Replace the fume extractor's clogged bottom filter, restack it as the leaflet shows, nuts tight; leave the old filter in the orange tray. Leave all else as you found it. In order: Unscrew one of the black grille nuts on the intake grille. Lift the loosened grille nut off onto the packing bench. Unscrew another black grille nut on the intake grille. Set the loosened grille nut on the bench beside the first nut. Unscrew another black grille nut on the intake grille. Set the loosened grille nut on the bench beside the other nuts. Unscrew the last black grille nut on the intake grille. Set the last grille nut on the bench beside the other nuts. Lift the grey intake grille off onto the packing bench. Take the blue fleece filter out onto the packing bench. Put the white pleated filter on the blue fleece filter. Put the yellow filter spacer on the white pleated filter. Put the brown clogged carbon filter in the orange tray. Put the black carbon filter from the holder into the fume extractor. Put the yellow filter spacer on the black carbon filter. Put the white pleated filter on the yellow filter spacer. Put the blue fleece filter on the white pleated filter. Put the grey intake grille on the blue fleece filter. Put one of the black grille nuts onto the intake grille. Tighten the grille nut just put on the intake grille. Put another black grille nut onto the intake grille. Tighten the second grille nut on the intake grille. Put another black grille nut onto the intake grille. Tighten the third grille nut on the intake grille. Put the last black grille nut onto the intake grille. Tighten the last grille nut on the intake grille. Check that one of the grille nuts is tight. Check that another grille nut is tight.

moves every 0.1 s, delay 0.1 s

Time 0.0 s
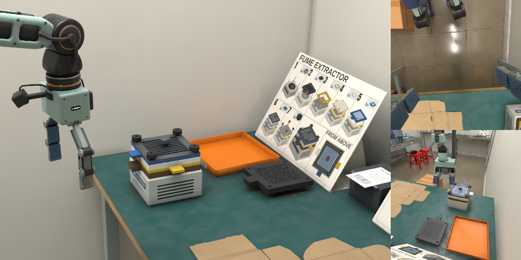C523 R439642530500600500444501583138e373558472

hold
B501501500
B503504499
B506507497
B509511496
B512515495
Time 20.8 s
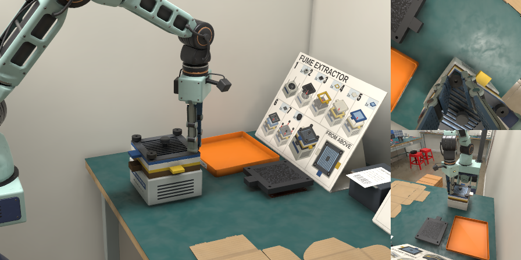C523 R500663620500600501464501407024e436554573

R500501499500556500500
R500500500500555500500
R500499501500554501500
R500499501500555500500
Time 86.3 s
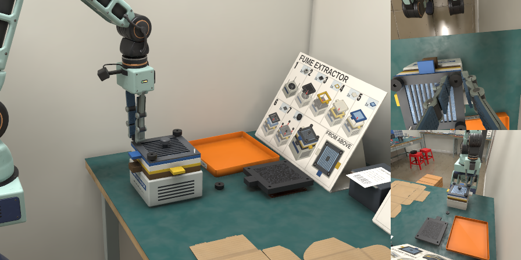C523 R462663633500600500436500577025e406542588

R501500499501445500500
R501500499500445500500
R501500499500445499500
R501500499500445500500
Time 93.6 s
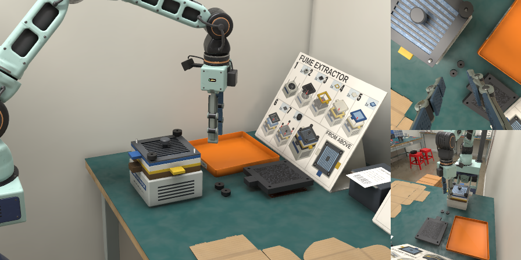C523 R512658626501600500533500594046e430560607

R480494516500549500500
R479494516500549500500
R480495516500549501500
R479496516501550501500e479500516
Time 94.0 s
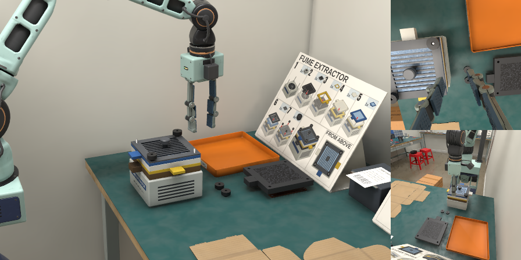C523 R503655633501600500588500547046e421558613

R479497516500549500500e478500516
R479498516500548501500e479501514
R480501516500545501500
R482507514500535501500
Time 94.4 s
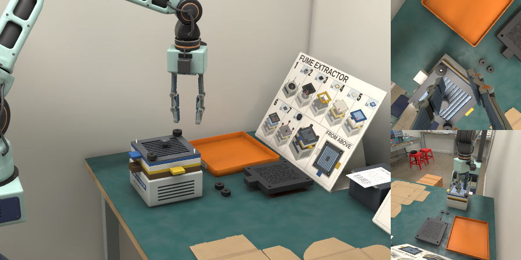C523 R494653640500600500596500473046e412558619

R486511511500523500500
R494511505500511500500
R498508501
hold
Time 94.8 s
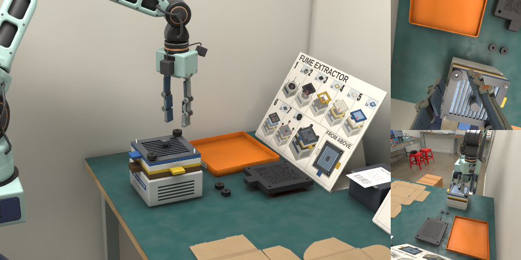C523 R488657645500600500580500439046e407559624

R500501500
hold
hold
R500507499
R501514499
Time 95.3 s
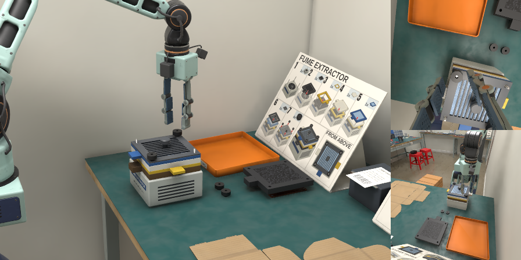C523 R488658645500600500580500439046e407560624

R501515499
R500511499500500500468
hold
hold
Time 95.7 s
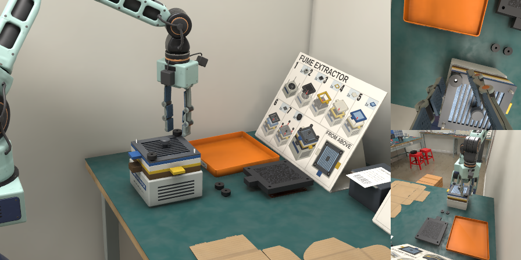C523 R488664644500600500580500439045e409561625

hold
hold
hold
R500500500500496500500
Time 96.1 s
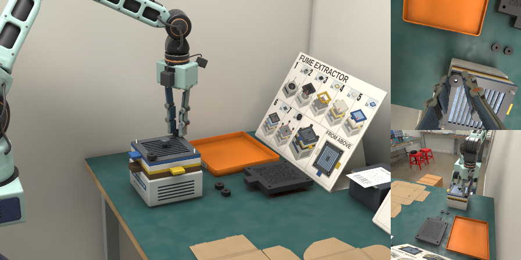C523 R488664644500600500580500439024e409561625

R500500500500477500500
R500500500500456500500
R500500500500447500500
R500500500500446499500
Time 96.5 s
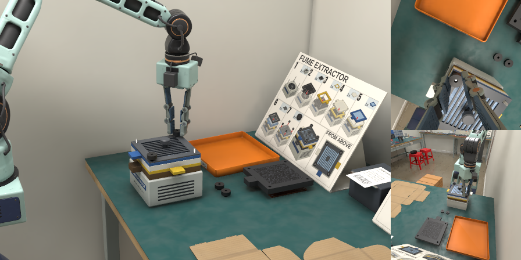C523 R488664644500600500595500470024e410560622

R501500499500446499500
R501500499500446500500
R501501499500446500500
R501501499500446500500
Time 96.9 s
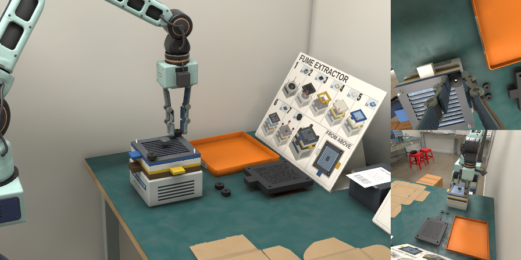C523 R488664644500600500587500550024e414556616

R501501499500447500500e506496490
R501501499500446500500
R501501499500446500500
R501501499500446500500
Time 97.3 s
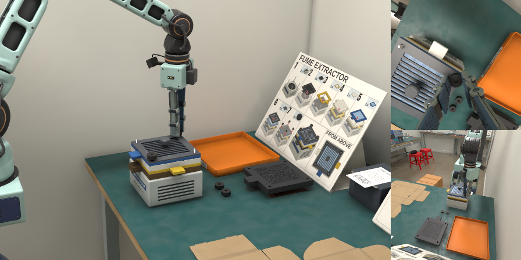C523 R488664644500600500522500598024e417555611

R501501499500446500500
R501501499500446500500
R501501498500446500500
R501501498500446500500
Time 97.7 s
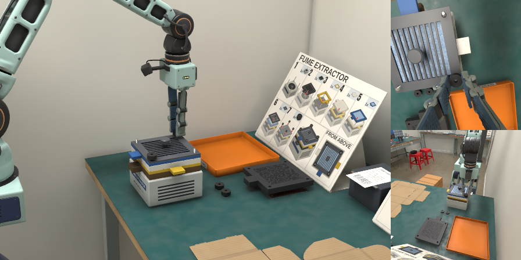C523 R488664644500600500443500582024e420553606

R501501498500446500500
R501501498500446500500
R501501498500445500500e505500493
R501501498500446500500
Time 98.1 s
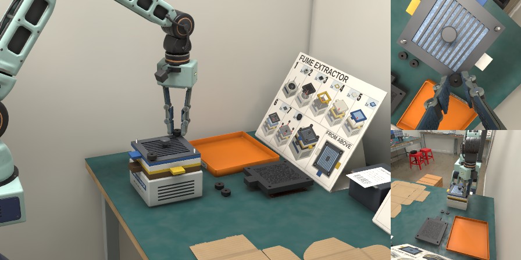C523 R488664645500600500401500513024e424553601

R501502498500446499500
R501502498500446499500
R501502498500446500500
R501502498500446500500
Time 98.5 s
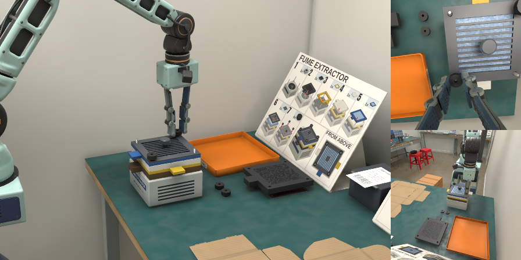C523 R488664645500600500424500435024e426553597

R501502498500447500500
R501502497500445500500
R501502497500446500500
R501502497500449500500
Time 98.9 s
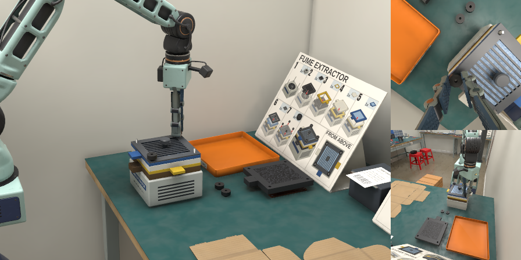C523 R488664645500600500496500400024e430554593

R501502497500468500500
hold
hold
hold
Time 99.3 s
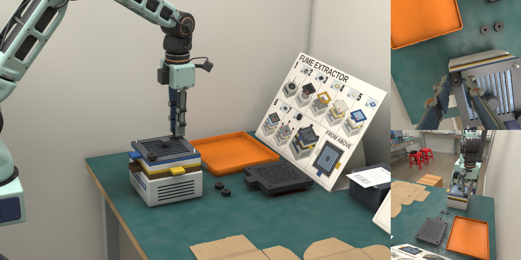C523 R488663645500600501544501410024e432554590

R500500500500500500500
hold
hold
hold
R500500500500500500500
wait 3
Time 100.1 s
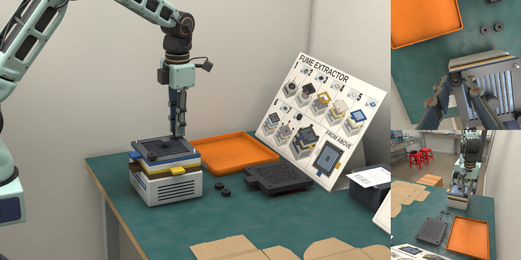C523 R488663645500600500544500410024e432554590

R500501499500524500511
R500502498500548500500
R500502498500555500500
R500500499500555500500
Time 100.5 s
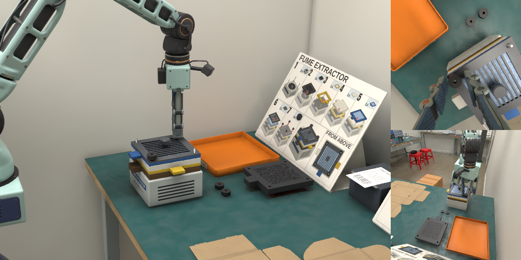C523 R488664644500600500500500400035e430554591

R500499500500555500500
R500499501500555500500
R500500501500555500500
R500500500500555500500
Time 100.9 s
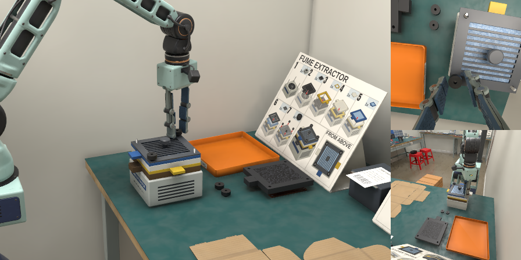C523 R488664644500600500426500433035e427553595

R500500500500556500500
R500500500500555500500
R500500500500554501500e492501513
R500500500500554501500
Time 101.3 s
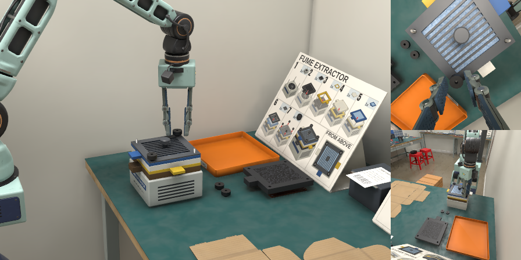C523 R488664644500600500401500510035e424553600

R500500501500555500500
R500500500500555500500
R500500500500554500500
R500500500500555500500
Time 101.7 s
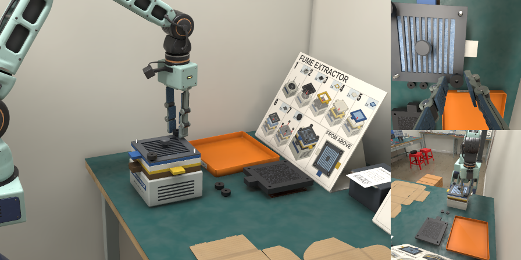C523 R488664644500600500442500581035e421553605

R500500501500554500500
R500500500500555500500
R500500500500556500500
R500500500500555500500
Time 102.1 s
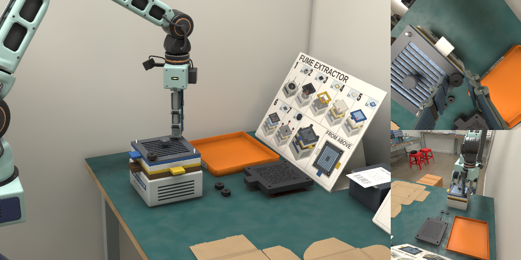C523 R488664644500600500521500598035e418554609

R500500501500555500500e491505515
R500500501500554500500
R500500500500554500500
R500499500501554500500
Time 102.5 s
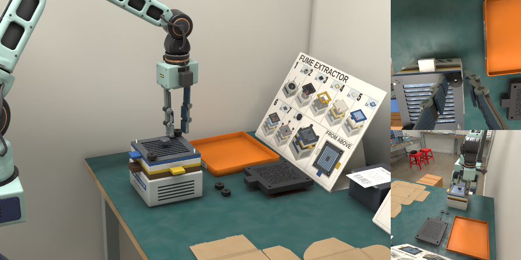C523 R488664644500600500587500549035e414556615

R500500500501555500500
R500500500500554501500
R500500501500554501500e491510516
R500500501500548500484
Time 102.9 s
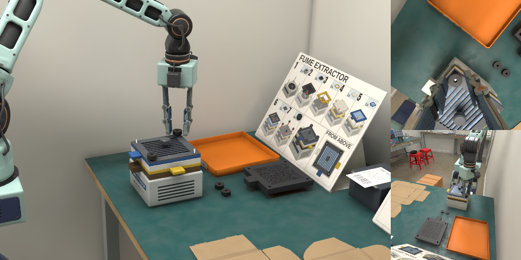C523 R489664644500600500595500468035e411558620

R499500500500507500500
R500500499500466500500
R501500499500448499500
R500500500499445499500
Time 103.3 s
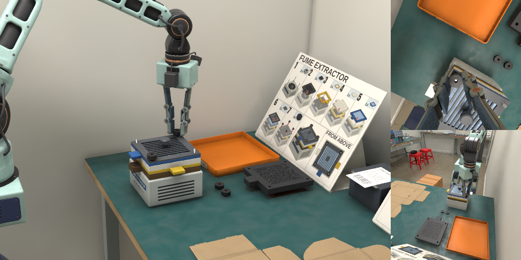C523 R488664644500600500597500475024e410559622

R500500499499445500500
R500500499500446500500
R501500499500445500500
R501500499500445500500
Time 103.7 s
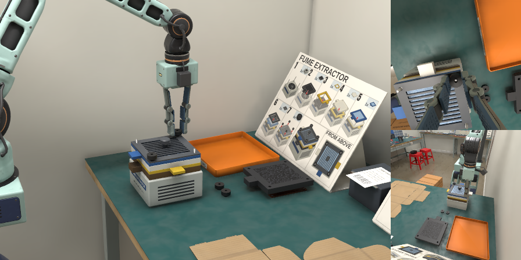C523 R488664644500600500584500555024e414556616

R501501499500445500500
R501501499500445500500
R501501499500445500500e506497491
R501501499500444500500
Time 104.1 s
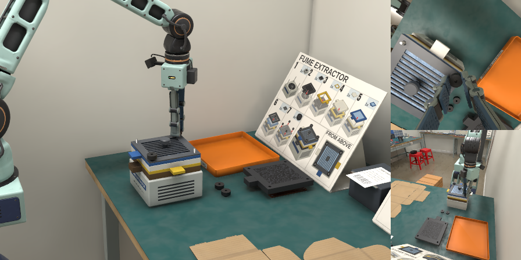C523 R488664644500600500515500599024e417555610

R501501499500446500500
R501501499500445500500
R501501499500446500500
R501501499500446500500
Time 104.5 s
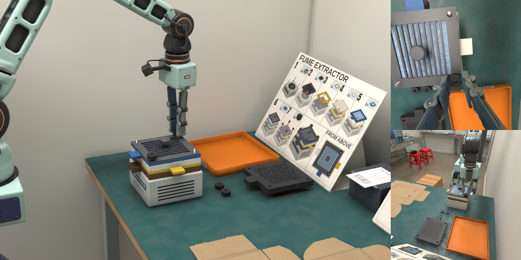C523 R488664644500600500436500577024e420553606

R501501499500445500500
R501501498500446500500
R501501498500445500500
R501501498500446500500
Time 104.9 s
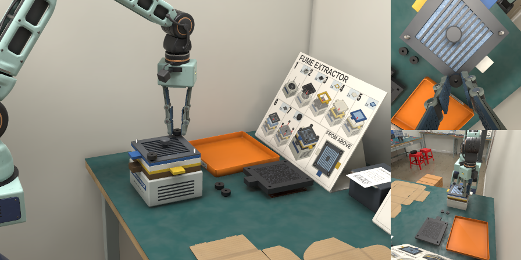C523 R488664645500600500400500504024e424553601

R500501498500446500500
R500501498500445500500
R500502498500446500500e506501493
R500502498500445500500
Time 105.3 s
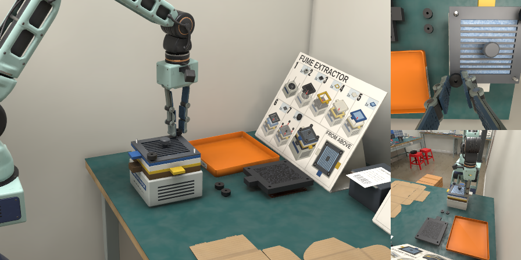C523 R488663645500600500430500429024e427553596

R500502498500446500500
R500502498500445500500
R500502498500446500500
R500502497500450500500
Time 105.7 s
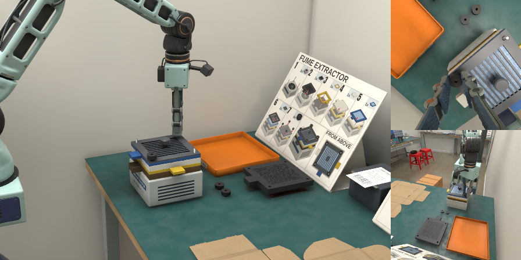C523 R488663645500600500506500400024e430554592

R500502497500468500500
R500502497500489500500
hold
hold
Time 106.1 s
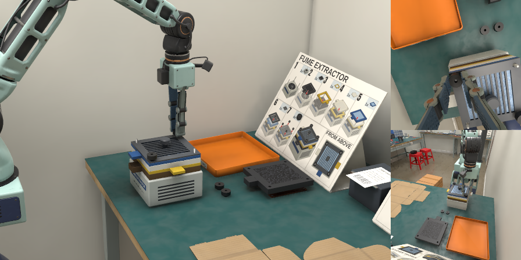C523 R488663645500600501544501410023e432554589

R500500500500500500500
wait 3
R500501498499524500511
R500502497499547500500
R501502498500556500500
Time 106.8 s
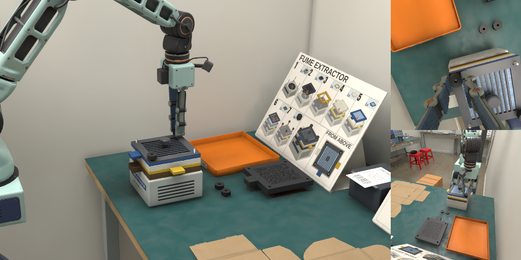C523 R488663645500600500531500405025e431554590

R500500500500555500500
R499499501500555500500
R500500501500554500500
R500500500500554500500
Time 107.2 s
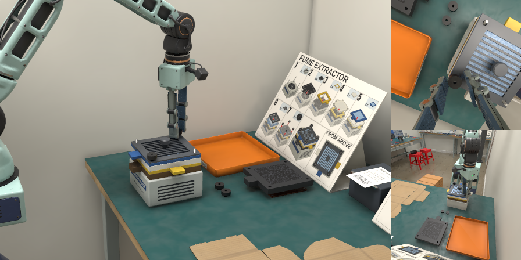C523 R488664644500600500449500414035e428553594

R500500500500555500500
R500500500500555500500
R500500500500555500500
R500500501500555500500
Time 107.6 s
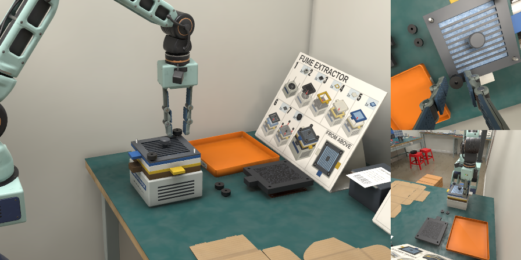C523 R488664644500600500402500480035e425553598

R499500501500555500500e491501513
R500500500500555500500
R500500500500554500500
R500499500500554500500
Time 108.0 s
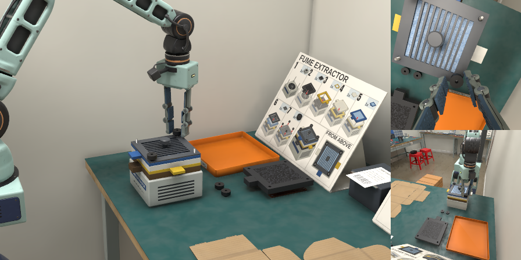C523 R488664644500600500420500560035e422553603

R500499500500554500500
R500500500500554500500
R500501500500554500500
R500500500501555500500
